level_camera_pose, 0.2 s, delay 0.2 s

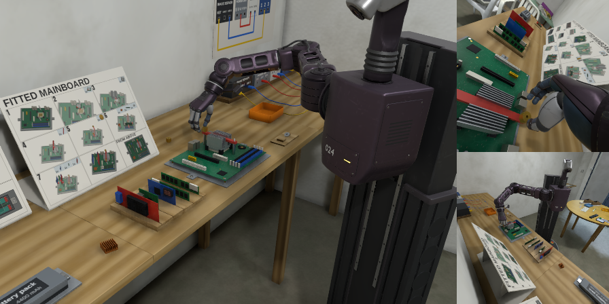R -57 566 1351, -1 100 1, -74 0 -67, 28, tips 0 17 103, 20 58 105, 5 58 105, -9 34 55, -18 33 50. Base. Camera 651, 2 43 90, 100 -5 0
R486641588499600501426500433028t500500500i500500500m500500500r500500500l500500500 B500500500

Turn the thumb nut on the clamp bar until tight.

R493642592500600500426500433026t514503502l500500499
